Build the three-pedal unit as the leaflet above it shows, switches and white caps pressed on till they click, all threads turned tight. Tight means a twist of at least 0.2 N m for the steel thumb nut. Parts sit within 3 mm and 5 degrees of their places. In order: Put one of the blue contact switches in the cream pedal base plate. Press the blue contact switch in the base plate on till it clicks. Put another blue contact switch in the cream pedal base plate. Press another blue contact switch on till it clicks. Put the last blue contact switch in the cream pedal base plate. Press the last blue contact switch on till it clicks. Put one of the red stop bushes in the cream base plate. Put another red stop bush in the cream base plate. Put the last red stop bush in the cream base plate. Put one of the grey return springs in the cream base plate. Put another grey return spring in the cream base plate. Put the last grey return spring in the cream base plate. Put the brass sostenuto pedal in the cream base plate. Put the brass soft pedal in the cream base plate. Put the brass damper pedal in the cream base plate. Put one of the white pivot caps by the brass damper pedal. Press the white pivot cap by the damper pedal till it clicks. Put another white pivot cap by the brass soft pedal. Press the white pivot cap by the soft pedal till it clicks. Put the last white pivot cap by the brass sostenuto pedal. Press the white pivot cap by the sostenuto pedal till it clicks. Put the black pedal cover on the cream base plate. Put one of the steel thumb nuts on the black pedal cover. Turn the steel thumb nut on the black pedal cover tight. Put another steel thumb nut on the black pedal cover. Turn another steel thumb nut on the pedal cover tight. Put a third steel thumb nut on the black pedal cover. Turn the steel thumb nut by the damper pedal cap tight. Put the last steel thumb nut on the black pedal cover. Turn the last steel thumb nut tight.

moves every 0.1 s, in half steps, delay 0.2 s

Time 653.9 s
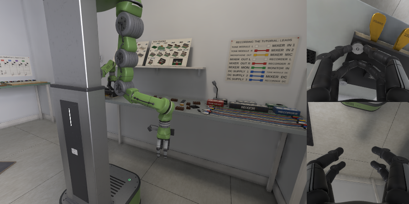C514 R517615422500600500523500597060t518462647i518538647m482538647r482462647e456535466 L398563614501600507401500517020t519517646i518481646m482494642r482506642e385518535

L512498492500594500500t499489496i500518493m500505498r500495498
L510496490500596500500t500487494i500521491m500508496r500492496
Re499500498 L508496490500596500500t500484493i500526488m500512494r500488494e499480498
L507498488500594500500t500481491i500530485m500516491r500484491
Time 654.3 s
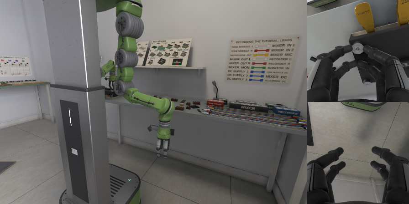C514 R517615422500600500523500597060t518462647i518538647m482538647r482462647e456535466 L400563613505600506431499572020t518517646i518481646m482494642r482506642e385517535

L504496488501586502500t500478490i500534482m500519488r500481489
L502496489501574502500t500476488i500537479m500523486r500478486
L500496493500550500500t500474486i500539476m500524484r500476484
L499496496500522500500t499478489i500536480m500521487r500479487
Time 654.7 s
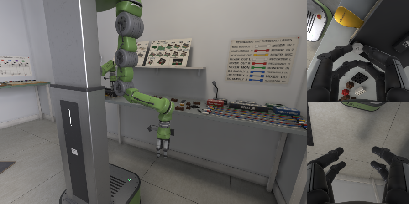C514 R517615422500600500523500597060t518462647i518538647m482538647r482462647e456535466 L402563610507600502489499599019t519516645i518482646m482495641r482505641e385514534

Lt499476487i500539477m500523485r500477485
Lt499475487m500524485r500476485
Lt500475487
L498496497500510500500
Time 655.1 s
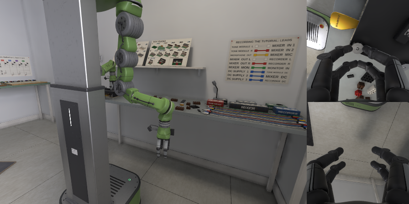C514 R517615422500600500523500597060t518462647i518538647m482538647r482462647e456535466 L402563609507600500505499600018t518516645i518482646m482495641r482505641e385513534

L496496493500526500500
L496496491500538500500
L496496491501546502500
L496498491501550502500
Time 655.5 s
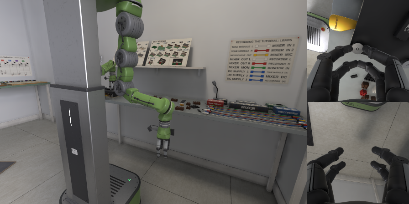C514 R517615422500600500523500597060t518462647i518538647m482538647r482462647e456535466 L402563609507600499517499598018t519516645i518482646m482495641r482505641e385512534

L496498491500552500500
L496496491500552500500
L494496492500550500500
L494498492500546500500
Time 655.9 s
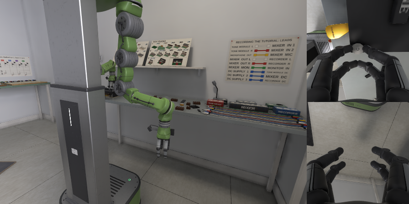C514 R517615422500600500523500597060t518462647i518538647m482538647r482462647e456535466 L401563607506600497552499586018t519516645i518482646m482495641r482505641e385511534

L494498492501540502500
L496498493501528502500
hold
hold
